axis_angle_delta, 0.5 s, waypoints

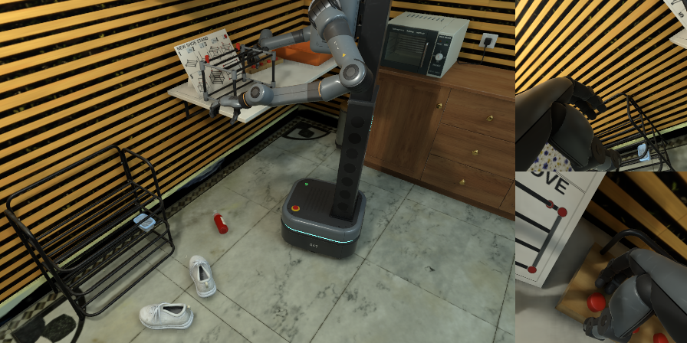R 627 -460 843, 0 0 -100, 88 -47 0, 46, tips 17 16 123, 26 77 124, 6 78 125, -15 78 121. L 398 417 955, 40 -1 -92, -92 1 -40, 60, tips 17 -9 124, 27 -85 125, 6 -85 125, -16 -85 121. Base. Camera -220 1557 1642, 31 -74 -60, -93 -37 -2

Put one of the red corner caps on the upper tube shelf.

right position: 0.0 0.0 0.0; gripper: 1.6; thumb: 0.0 1.5 0.0; index: -0.1 -1.4 0.0; middle: 0.0 -1.5 0.0; ring: 0.2 -1.6 0.0
left gripper: 6.0; thumb: 0.0 0.0 0.0; index: 0.0 0.0 0.0; middle: 0.0 0.0 0.0; ring: 0.0 0.0 0.0
base: 0.0 0.0 0.0
